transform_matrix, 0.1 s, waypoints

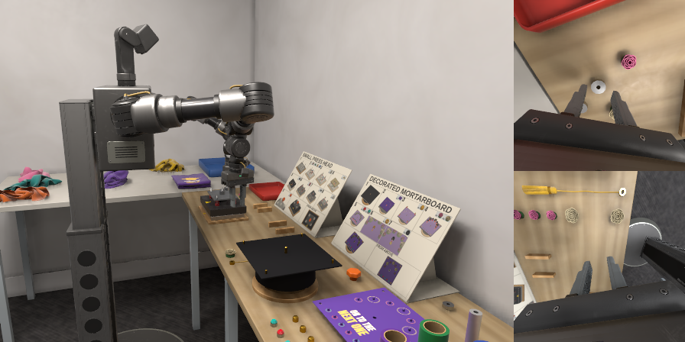R 417 -168 167, 0 0 -100, -95 -31 0, 29. L 523 479 45, -1 0 -100, -43 -90 0, 44. Base. Camera 132 -1496 611, 25 94 -23, 97 -26 1
right matrix: 0.313 -0.950 0.001 0.417 -0.950 -0.313 0.002 -0.168 -0.001 -0.001 -1.000 0.167; gripper: 0.029
left matrix: 0.901 -0.435 -0.005 0.523 -0.435 -0.901 0.001 0.479 -0.005 0.002 -1.000 0.045; gripper: 0.044
base: 0.000 0.000 0.000

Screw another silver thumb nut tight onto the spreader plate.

right matrix: 0.314 -0.950 -0.002 0.417 -0.950 -0.314 -0.001 -0.168 0.001 0.002 -1.000 0.166
left matrix: 0.908 -0.419 0.003 0.523 -0.419 -0.908 -0.001 0.479 0.004 0.000 -1.000 0.036
